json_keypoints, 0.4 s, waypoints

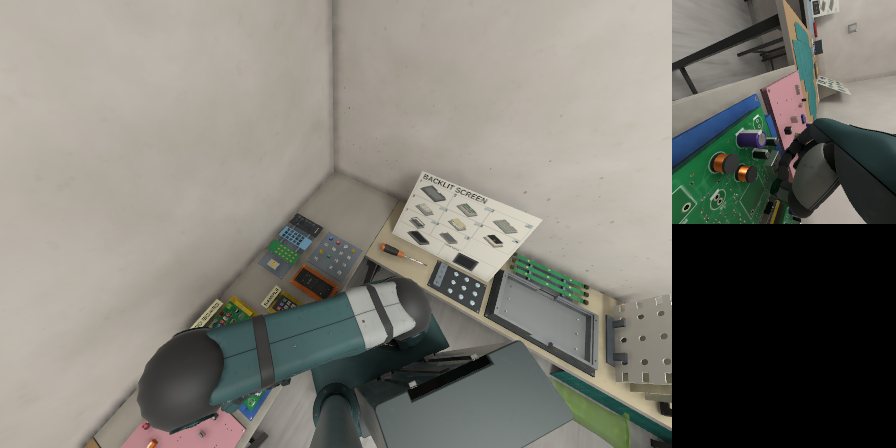R 68 463 832, 45 36 -82, -62 79 1, 0, tips 17 38 106, 20 51 106, 6 44 71. Base. Camera 7 149 1684, 51 -17 -84, -32 -95 0
{"arm": {"points": [14.0, 419.9, 929.7, 74.1, 455.3, 831.5, 61.7, 471.0, 831.7], "thumb": [17.3, 37.9, 105.8], "index": [19.7, 50.6, 106.4], "middle": [6.4, 43.6, 71.3]}, "base": [0.0, 0.0, 0.000]}

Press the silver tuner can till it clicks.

{"arm": {"points": [13.6, 419.4, 928.4, 78.3, 448.8, 830.3, 57.7, 475.0, 830.1], "thumb": [16.6, 24.5, 107.4], "index": [16.8, 68.4, 107.9], "middle": [6.4, 43.7, 72.3]}, "base": [-0.1, 0.0, 0.001]}
